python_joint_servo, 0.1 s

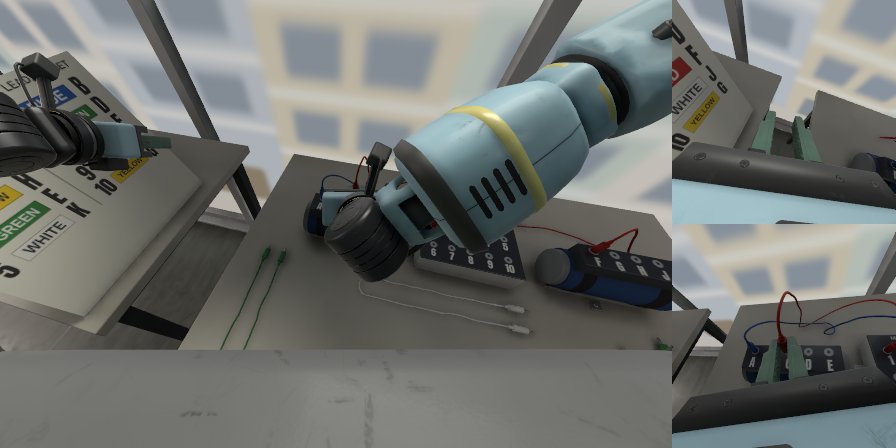R joints 143 9 -123 127 -137 85 131, 495 -38 985, 86 -2 -52, -3 -100 0, 11. L joints 148 75 -120 124 52 -50 -120, 567 348 1047, 81 -7 -59, -9 -100 0, 25. Torso joints 408. Base. Head 0 54. Camera 186 1 1304, 59 0 -81, 0 -100 0
right.servo_j([2.504, 0.149, -2.139, 2.222, -2.383, 1.490, 2.293])
right.gripper.move(0.011)
left.servo_j([2.579, 1.303, -2.087, 2.161, 0.915, -0.874, -2.098])
left.gripper.move(0.025)
torso.move(0.408)
base.move(0.000, 0.000, 0.000)
head.move(-0.001, 0.944)

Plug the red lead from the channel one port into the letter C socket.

right.servo_j([2.446, 0.118, -2.196, 2.213, -2.484, 1.496, 2.335])
right.gripper.move(0.000)
left.servo_j([2.580, 1.304, -2.087, 2.162, 0.915, -0.874, -2.098])
